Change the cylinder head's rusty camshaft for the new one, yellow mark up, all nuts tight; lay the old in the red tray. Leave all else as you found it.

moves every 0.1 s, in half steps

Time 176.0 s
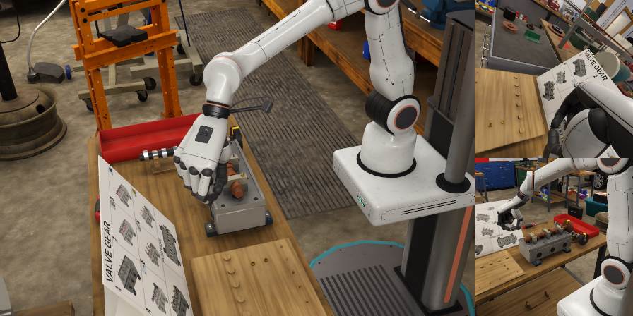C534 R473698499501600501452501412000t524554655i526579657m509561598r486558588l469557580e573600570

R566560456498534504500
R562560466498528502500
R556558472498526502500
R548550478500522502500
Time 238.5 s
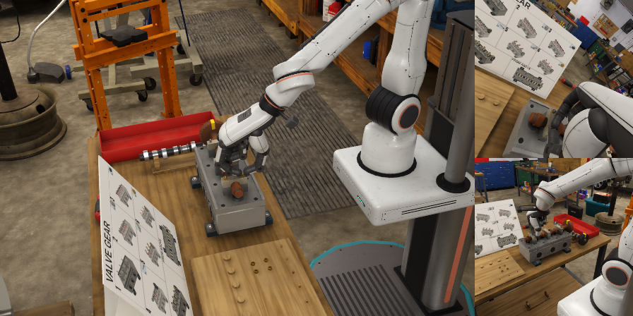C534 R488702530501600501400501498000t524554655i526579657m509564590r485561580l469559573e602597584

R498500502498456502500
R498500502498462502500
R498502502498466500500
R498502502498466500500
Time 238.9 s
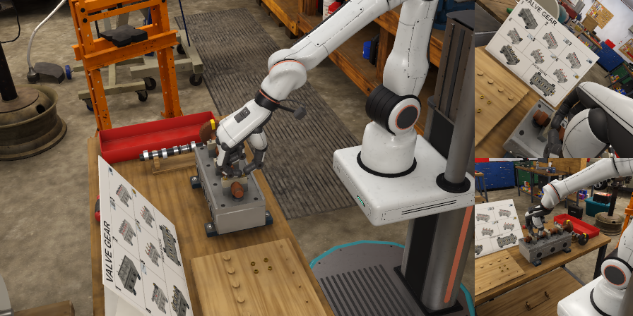C534 R488702530500600501406501465000t524554655i526579657m509564590r485561580l469559573e604598584

R500502502498466500500
R500502502498466500500
R498502500498466500500
R498502500498464500500
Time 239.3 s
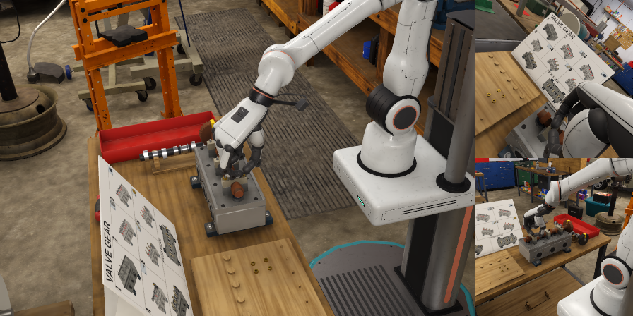C534 R488702529500600501419500441000t524554655i526579657m509564590r485561580l469559573e602597582

R498502500498460500500
R498502500500456500500
R498502500500450500500
R498502500498444498500
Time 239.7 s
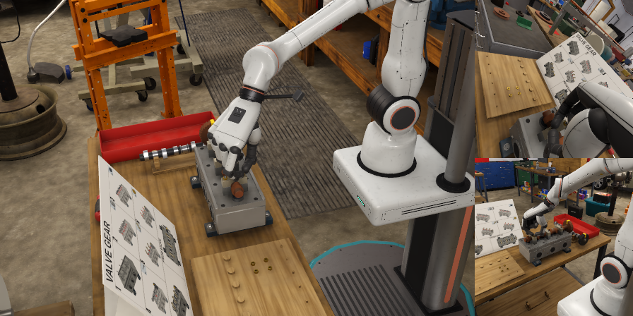C534 R488702529499600501445500417000t524554655i526579657m509564590r485561580l469559573e596597580

R498502500498434498500
R498502500498426498500
R500502500498418498500
R500502500500410498500
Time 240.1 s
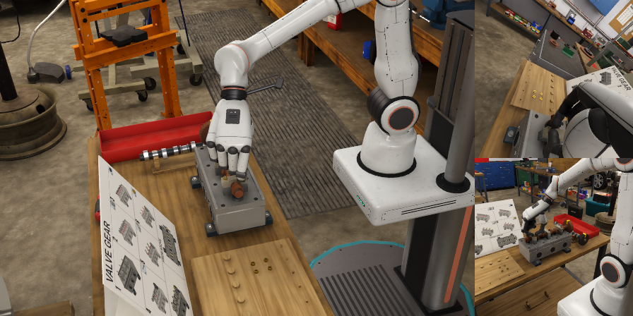C534 R487702529497600500500500400000t524554655i526579657m509564590r485561580l469559573e580598577

R500502498500404496500
R502504498500400496500
R502504498500426496500
R500504500502466496500
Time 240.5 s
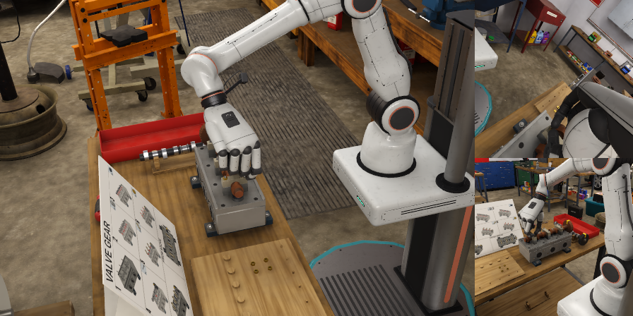C534 R488702528498600499558500418000t524554655i526579657m509564590r485561580l469559573e562603573

hold
hold
R502498502500500500500
hold
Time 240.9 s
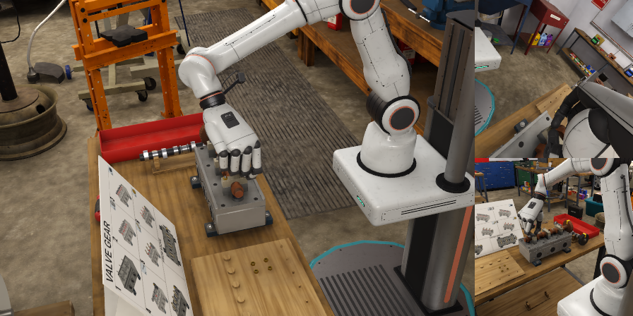C534 R488702528498600499559501419000t524554655i526579657m509564590r485561580l469559573e560603572

hold
hold
R500502500500510498500t501509496i501492496m500500499l500500499
R500502500500524498500t501503498i501497498l500500499
R500502502500554500500t500499500i500501500m500500501l500500501
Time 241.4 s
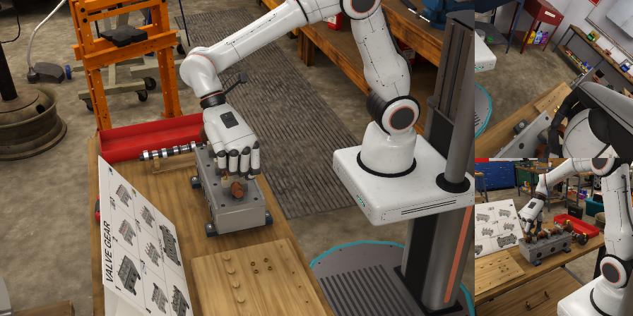C534 R488702528499600500552500414000t524554655i526579657m509564589r485561580l469559572e561603573

R500500504500586500500m500500501l500500501
R502498506498598502500t500497500i500503500
R502496504498596504500t500497500i500503500l501500500
R502496504500586504500t500496500i499504500
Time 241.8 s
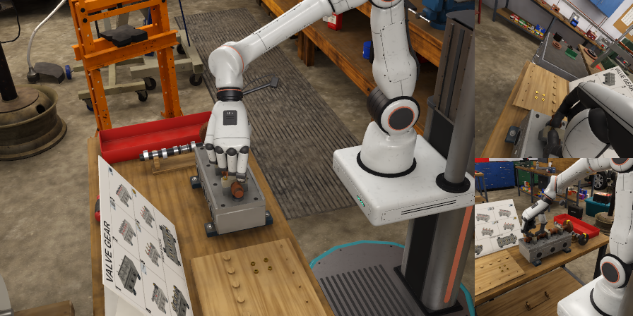C534 R487702529501600500487501401000t524552655i526581656m509564590r485561580l468559573e579598577

R504494502500578504500m500499504r500499502l501500502
R504496502498570506500t500499500m500499508r501501505l501496504
R502496502500560506500m500498510r501497508l500498504
R502496502500550504500m500497506r501499504l501498508
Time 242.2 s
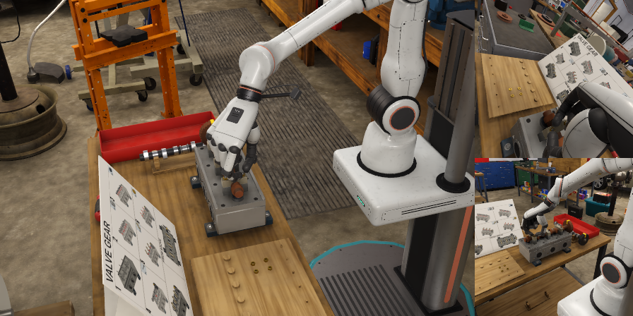C534 R487702530501600500438501422002t524549655i525584657m509562597r486561585l469556576e595597579

R502496500500546502500i500499500m500498505r500496506l501499506
R502498500502542502500m500500503r500497505l501499506
R502498500502538504500m500500503
R502498500500534502500m499501503r500500503l501500502
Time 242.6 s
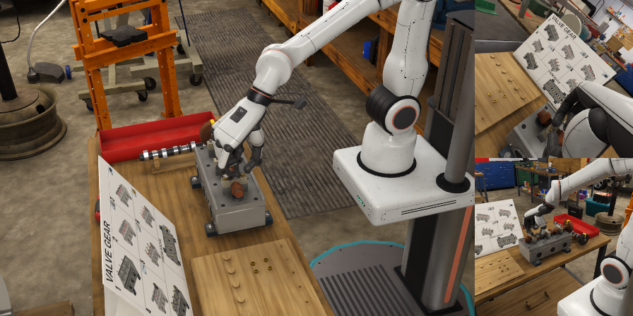C534 R488702530500600500416501446001t524550655i525584657m509560602r486556592l469555584e602597582

R502498500500534502500
R502500502502534502500
R502498502502532502500m500501502
R500498502500532500500
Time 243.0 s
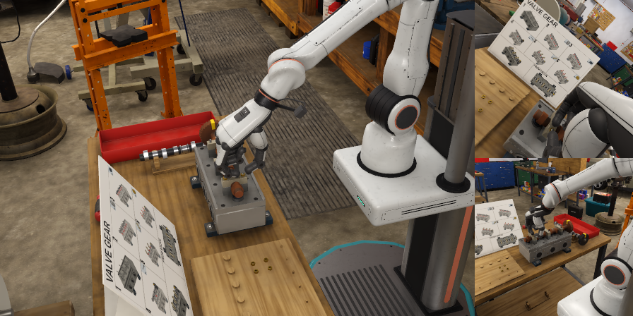C534 R488702530500600500405500469001t524550655i525584657m509561604r486557593l470556585e604598584

R500498502500536500500
R502498500502542500500
R502498500502546500500m500501500
R502498500502554500500
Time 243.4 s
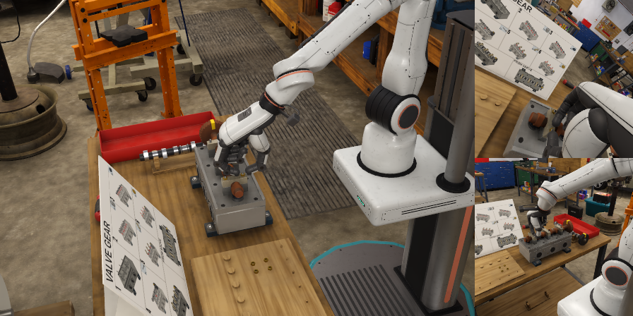C534 R488702530501600499400501500001t524550655i525584657m509561605r486557593l470556585e603597585

R502500500502562500500
R502500500504572500500
R504502500504580500500
R504502498502586498500
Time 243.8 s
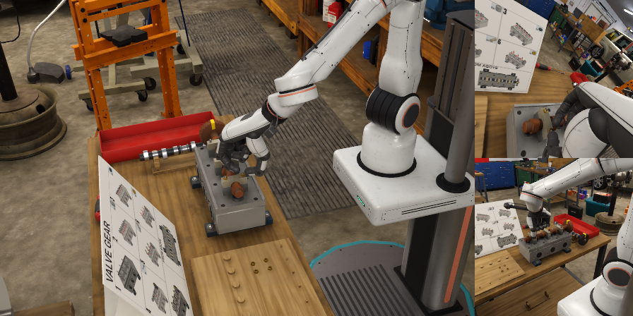C534 R489702530500600499414500551002t524550655i525584657m509562605r486557593l470556585e593597579

R504502498502592498500
R504502496502596496500
R504504496502600496500
R502502498502602496500
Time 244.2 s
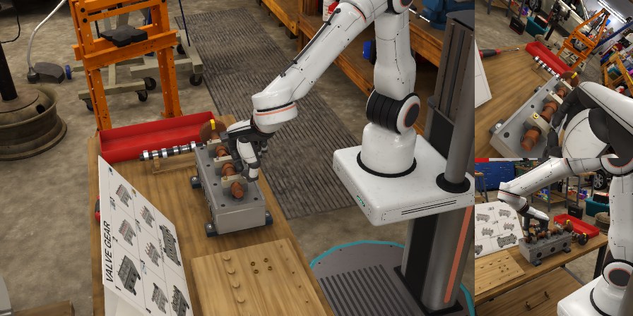C534 R489702529499600499469501595002t524550655i525584657m509562605r486557593l470556585e576600564

R500502498500604496500
R500502498500604496500
R500502500500604496500
R500502500498602496500
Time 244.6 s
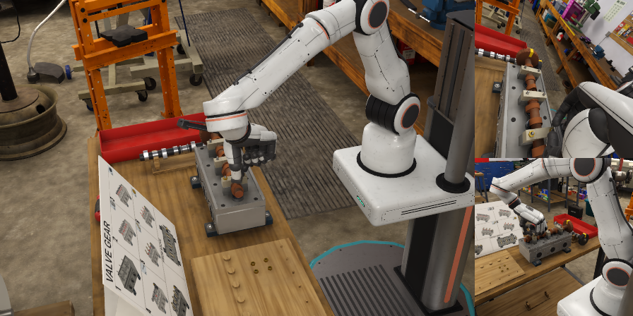C534 R489702528499600500546500589002t524550655i525584657m509562605r486557593l470556585e559607554

R500500500498604498500
R500500500498604498500
R500500500496602498500
R500500500496602500500
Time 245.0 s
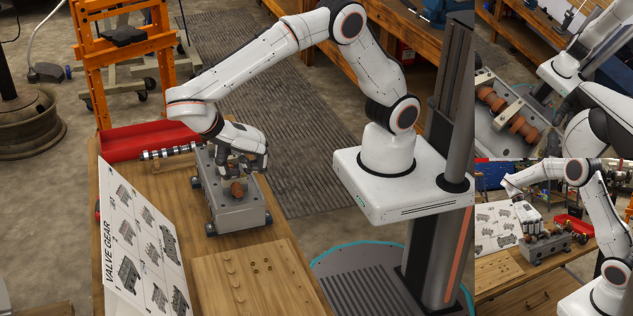C534 R489702528499600501596500530002t524550655i525584657m509562605r486557593l470556585e548612557

R500500502496600500500
R500498502494574500500
R500496502494534500500
R502496500
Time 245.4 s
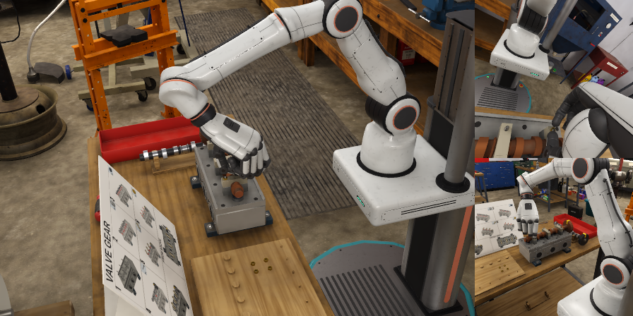C534 R488702528500600501597500477002t524550655i525584657m509562605r486557593l470556585e548611563

hold
hold
hold
R502498502498496500500t500503500i500496500
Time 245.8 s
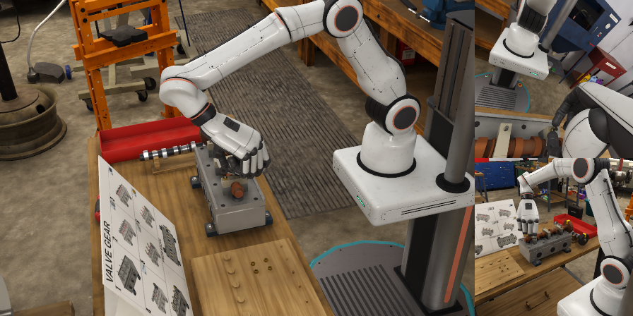C534 R488702528500600500597500477002t524550655i525584657m509562605r486557593l470556585e548610563

R502498502498494500500t500505500i501495500
R502498500500488500500i501495500
R502498500500480500500t500504500i501494500
R504500500500468500500t500503500i500494500
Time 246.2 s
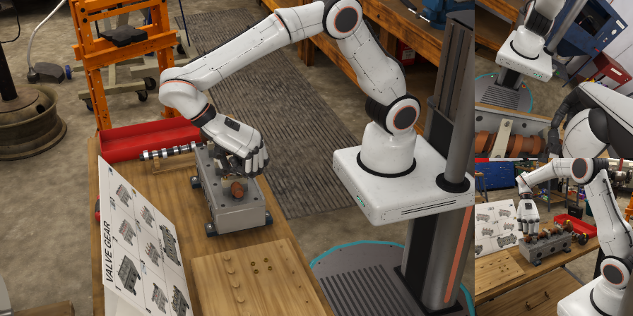C534 R488702528500600499599500487000t524554655i526579657m509562605r486557593l470556585e548611562

R504500502500454500500t500500499i500498499
R504500502500428502500t501505497i501495496m500500497r499501498l500500498
R504500502502404502500t502509495i502492494m500499495r500500496l501500496
R504500502504396500500t501509495m500500495r500500496
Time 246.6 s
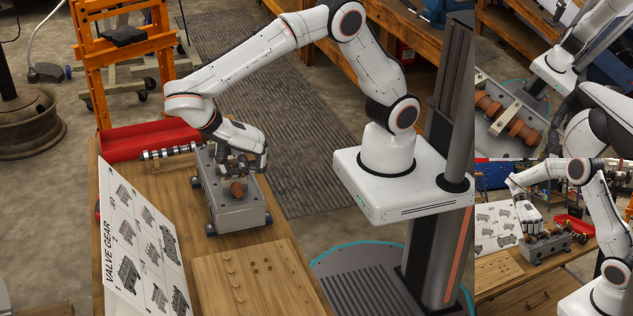C534 R489702528499600497592502538000t525554655i526578657m509562603r486557591l470556583e550611557

R502500502504394500500t501510495i501490495m500500495r500500496l501501496
R502500504502392500500t501511495i502490495m500500496r500500496l501501496
R502500504502392500500m500500496r500501496
R502500502502392500500m500500496r500501496l500501497
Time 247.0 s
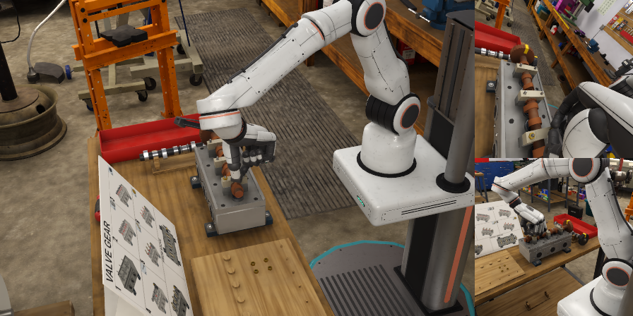C534 R489702529501600498535502593000t524554655i527579657m509562597r486557586l471557578e561606555

R502500502502394502500m500500496r499501496l500501497
R500500504502394502500m500500496r499501496l500501497
R500500502502394502500m500500496l500501497
R500500502500396502500
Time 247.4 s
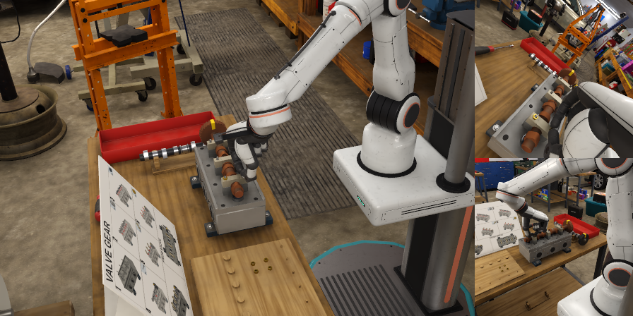C534 R489702529501600500457501590000t524554655i527579657m509562592r486558582l470558574e578599566

R500500502500402500500i501489494m500502498r500502498l500501498
R498500502500406500500
R498498502498412502500
R498498502498420502500m500501499r499502499
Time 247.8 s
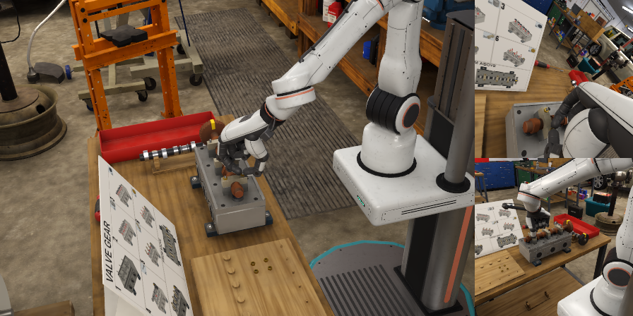C534 R489702530502600501408501539000t524554655i526579657m509564590r486559580l469559572e594597580

R498498502498428502500
R498498502498438502500
R498498502498450502500
R500500500496456502500
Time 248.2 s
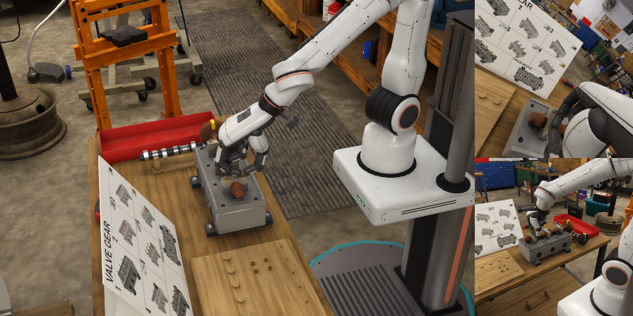C534 R488702530501600502400501492000t524554655i526579657m509564589r485561579l469559572e602597584

R500500500496460502500
R500500500498464502500
R500500500500466502500
R500500500498466500500
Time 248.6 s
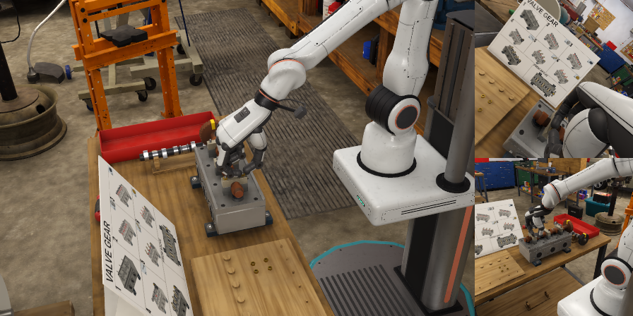C534 R488702530500600501406500466000t524554655i526579657m509564589r485561579l469559572e604598584

R500500500498466500500
R500500500498466500500
R500500500500464500500
R500500500500462500500
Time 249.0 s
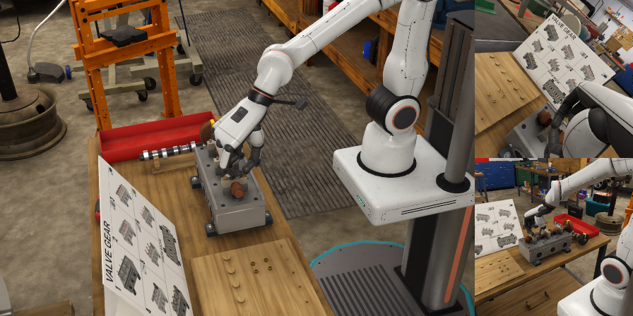C534 R488702530500600501420500440000t524554655i526579657m509564589r485561579l469559572e602597581

R500500500500458500500
R500500500498452500500
R500500500498446500500
R500500500498438500500
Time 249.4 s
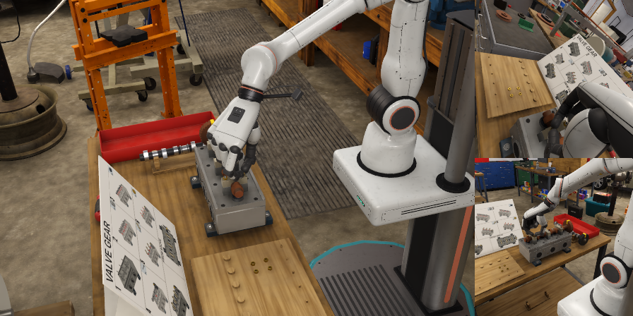C534 R487702529499600500446500416000t524554655i526579657m509564589r485561579l469559572e594597579

R500500500500430498500
R500500498500424498500
R502502498500412498500
R502502498500402498500
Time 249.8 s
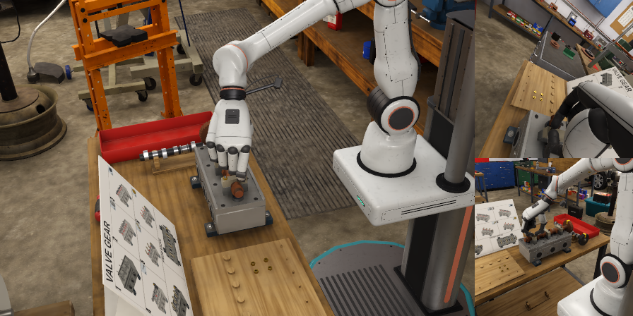C534 R487702529498600500493500400000t524554655i526578657m509564589r485561579l469559572e577598576

R502502498502398498500
R502502498502412496500
R502502500502452496500t503511494i502490495
hold
